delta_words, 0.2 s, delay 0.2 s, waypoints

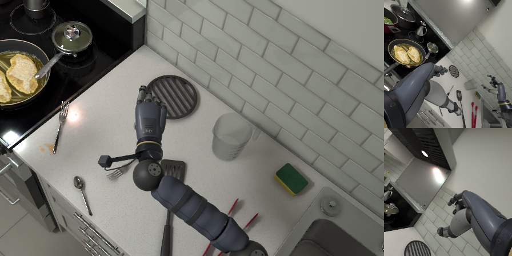R -13 989 659, -4 60 80, 0 -80 60, 45, tips 15 5 124, 16 87 125, 6 44 74, -10 40 66, -21 39 60. L -406 963 583, 96 29 -4, 3 -25 -97, 96, tips 15 12 123, 21 -106 124, 4 -106 125, -13 -107 122, -28 -104 102. Camera 2300, 10 85 51, 99 -12 0

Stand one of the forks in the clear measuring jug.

R left 90 down 84 away 43 tipaway 1 ccw 14 tipright 21 close 32t500523500i499481500m500500500r500500500l500500500 L right 0 tipaway 0
